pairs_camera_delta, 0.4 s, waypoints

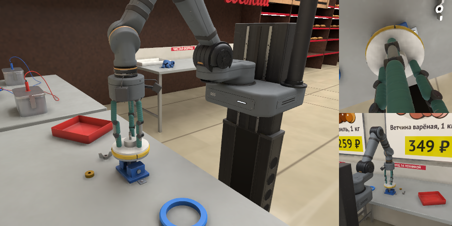R -121 83 729, 0 94 34, -85 -18 50, 54. Base. Camera 444, 1 -94 -34

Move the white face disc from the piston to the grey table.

position x=+0 y=+0 z=+0 rotation rx=-0.2 ry=+0.2 rz=+0.1 grip=-19 | base forward=+0 left=+1 turn_left=+0.0
